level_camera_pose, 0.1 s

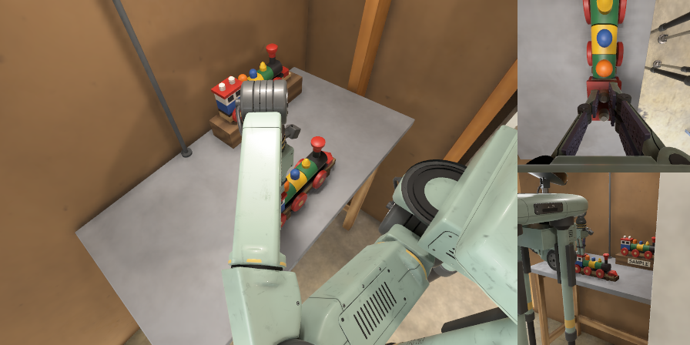R -16 525 337, -1 100 0, 73 1 -68, 16. Base. Camera 667, -7 81 59, 100 9 0
R496631334499600500573501432016 B500500500

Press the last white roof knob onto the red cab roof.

R496631334500600500573500432008
